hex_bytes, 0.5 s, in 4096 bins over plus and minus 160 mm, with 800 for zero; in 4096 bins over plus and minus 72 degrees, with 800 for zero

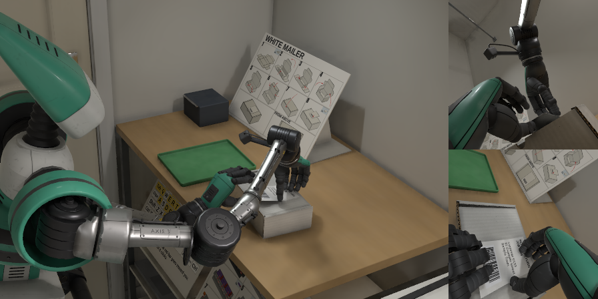R 173 933 1490, -3 100 -5, 37 6 93, 44, tips 15 16 124, 21 76 125, 4 75 125, -13 78 122, -27 80 109. L 94 915 1470, 83 24 51, -21 97 -11, 22, tips 16 -25 125, 21 -61 125, 4 -62 125, -13 -62 121, -27 -64 109. Base. Camera 1834, 1 48 88, 100 -2 0

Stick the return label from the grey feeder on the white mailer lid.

80080080080080080072F8008008007F580E7FE7F48248008008008008008008004DA74F70178D8348148787F98BD80980173E8007FF7448008027438018017368017FA7FF7FF
